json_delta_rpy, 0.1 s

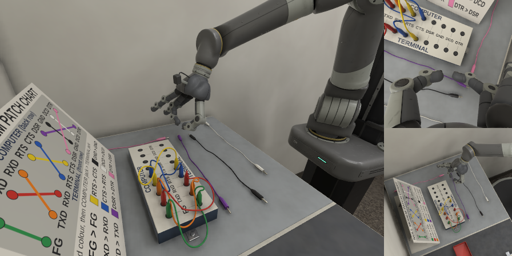R 632 -80 922, 42 14 -90, 44 -90 6, 18, tips 0 -22 158, 30 124 157, 0 19 160, -30 122 159. Base. Camera 766 479 1213, -26 -85 -46, -96 29 1

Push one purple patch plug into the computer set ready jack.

{"arm": {"position": {"x": -2.0, "y": -8.2, "z": -1.2}, "rotation": {"roll": -1.7, "pitch": 2.2, "yaw": 5.1}}}
